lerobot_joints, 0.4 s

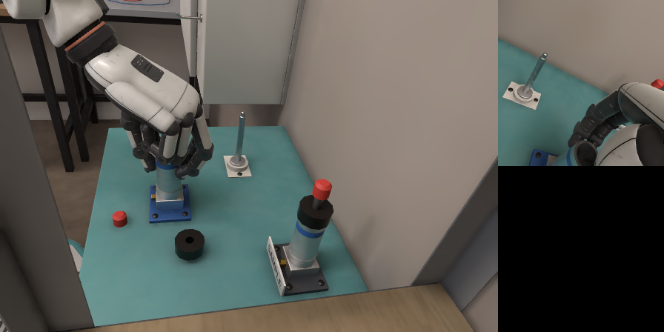R joints 19 -5 116 6 39 -35, 578 -123 96, 0 1 -100, 100 -10 0, 29, tips 16 42 176, 34 92 177, 8 93 178, -14 58 85, -30 58 76. Torso joints 385. Camera 663 -579 450, 8 79 -61, 99 -2 11
{"j1.pos": 19.4, "j2.pos": -4.9, "j3.pos": 116.4, "j4.pos": 6.3, "j5.pos": 38.7, "j6.pos": -34.5, "grip.pos": 22, "thumb_x.pos": 16.1, "thumb_y.pos": 41.6, "thumb_z.pos": 175.7, "index_x.pos": 34.5, "index_y.pos": 92.0, "index_z.pos": 177.4, "middle_x.pos": 8.4, "middle_y.pos": 92.6, "middle_z.pos": 177.7, "ring_x.pos": -13.9, "ring_y.pos": 57.6, "ring_z.pos": 85.0, "little_x.pos": -30.0, "little_y.pos": 57.6, "little_z.pos": 76.3, "t1.pos": 385.2}

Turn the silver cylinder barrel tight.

{"j1.pos": 12.7, "j2.pos": -6.3, "j3.pos": 117.8, "j4.pos": -23.2, "j5.pos": 38.1, "j6.pos": 11.4, "grip.pos": 10, "thumb_x.pos": 28.4, "thumb_y.pos": 70.1, "thumb_z.pos": 167.4, "index_x.pos": 31.8, "index_y.pos": 79.9, "index_z.pos": 173.8, "middle_x.pos": 8.0, "middle_y.pos": 77.1, "middle_z.pos": 172.0, "ring_x.pos": -14.6, "ring_y.pos": 58.3, "ring_z.pos": 81.6, "little_x.pos": -30.4, "little_y.pos": 59.0, "little_z.pos": 72.4, "t1.pos": 385.2}
